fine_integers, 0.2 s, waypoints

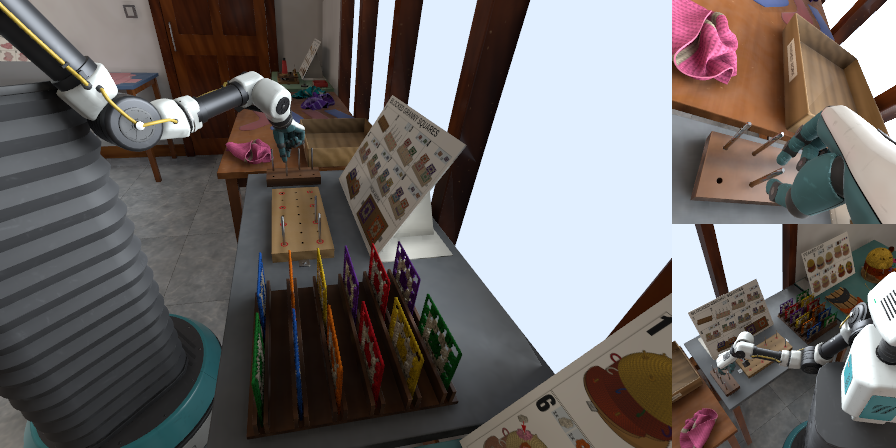R 569 -200 86, 5 3 -100, 90 43 6, 7, tips 15 31 124, 16 63 125, 6 43 74, -10 40 66, -21 39 59. Base. Camera -79 -847 445, 68 48 -56, 59 -81 3
56929,-20029,8598,16601,26294,831,691,1506,3115,12420,1552,6300,12497,585,4312,7385,-955,4028,6593,-2121,3926,5921,0,0,0

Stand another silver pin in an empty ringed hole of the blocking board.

56925,-20020,8671,16607,26288,825,161,1506,3515,12420,1624,6009,12494,666,4332,7312,-960,3944,6533,-2088,3889,5887,-4,-4,-2
